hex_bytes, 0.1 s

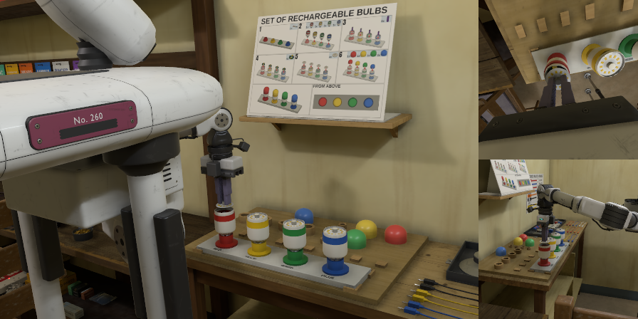R -68 413 1264, 0 100 0, 81 -1 -59, 11. Base. Camera 1378, -2 23 97, 100 6 0

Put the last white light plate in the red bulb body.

7FD7FB80C800800800EBE800800800
